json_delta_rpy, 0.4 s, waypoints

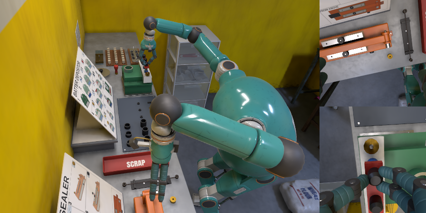R 528 -378 191, 4 0 -100, 96 28 4, 10, tips 0 -13 144, 12 16 146, -12 12 146. L 393 464 301, 0 0 -100, 0 -100 0, 126, tips 0 75 145, 12 -74 147, -12 -74 147. Base. Camera 397 858 862, 2 -78 -63, -99 -8 7

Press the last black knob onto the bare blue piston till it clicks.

{"right": {"position": {"x": 0.0, "y": 0.1, "z": -1.7}, "rotation": {"roll": -0.1, "pitch": 0.2, "yaw": 0.0}, "thumb": {"thumb_x": 0.0, "thumb_y": -1.8, "thumb_z": 0.2}, "index": {"index_x": 0.0, "index_y": 1.6, "index_z": 0.1}, "middle": {"middle_x": 0.0, "middle_y": 1.7, "middle_z": 0.1}}, "left": {"position": {"x": 0.3, "y": -0.1, "z": 0.3}}, "base": {"forward": -0.1, "left": 0.0, "turn_left": 0.0}}
